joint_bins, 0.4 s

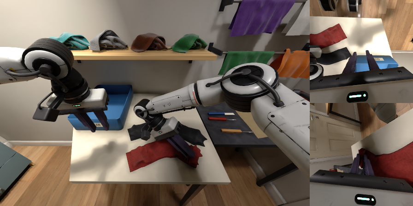R joints 101 -5 -125 76 -60 111 -81, 360 -139 35, -38 -70 -61, 29 53 -80, 14. L joints 113 51 -96 121 -81 92 -102, 408 206 141, 16 3 -99, -16 99 0, 36. Torso joints 270. Base. Head 0 38. Camera 156 0 452, 79 0 -61, 0 -100 0

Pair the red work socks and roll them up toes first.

152 147 141 157 131 104 133 30 128 128 128 128 128 128 128 72 128 128 128 128 128 128
